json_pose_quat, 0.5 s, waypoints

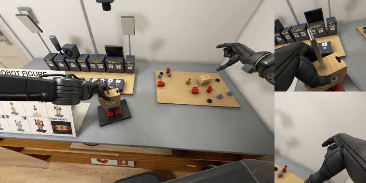R 461 -440 1102, 64 17 -75, 76 -22 61, 60, tips 12 -10 103, 13 89 103, 5 36 63, -8 34 57, -18 33 51. L 466 40 981, 3 -45 -89, -100 -6 0, 38, tips 12 -12 104, 19 -62 105, 4 -62 106, -10 -62 102, -23 -61 92. Base. Head -12 48. Camera 130 -17 1352, 65 -14 -74, -21 -98 0
{"right": {"position": [0.461, -0.440, 1.102], "rotation": [0.153, 0.713, 0.604, 0.322], "gripper": 0.060, "thumb": [0.012, -0.010, 0.103], "index": [0.013, 0.089, 0.103], "middle": [0.005, 0.036, 0.063], "ring": [-0.008, 0.034, 0.057], "little": [-0.018, 0.033, 0.051]}, "left": {"position": [0.466, 0.040, 0.981], "rotation": [0.158, 0.710, -0.666, 0.166], "gripper": 0.038, "thumb": [0.012, -0.012, 0.104], "index": [0.019, -0.062, 0.105], "middle": [0.004, -0.062, 0.106], "ring": [-0.010, -0.062, 0.102], "little": [-0.023, -0.061, 0.092]}, "base": [0.000, 0.000, 0.000], "head": [-0.217, 0.837]}

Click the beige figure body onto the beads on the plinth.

{"right": {"position": [0.461, -0.441, 1.102], "rotation": [0.148, 0.711, 0.609, 0.319], "gripper": 0.033, "thumb": [0.012, 0.008, 0.105], "index": [0.013, 0.069, 0.105], "ring": [-0.008, 0.034, 0.056], "little": [-0.017, 0.033, 0.050]}, "left": {"position": [0.466, 0.039, 0.983], "rotation": [0.157, 0.710, -0.666, 0.167], "gripper": 0.040, "thumb": [0.012, -0.010, 0.104], "index": [0.018, -0.063, 0.105], "middle": [0.003, -0.064, 0.106], "ring": [-0.011, -0.064, 0.102], "little": [-0.023, -0.063, 0.092]}}
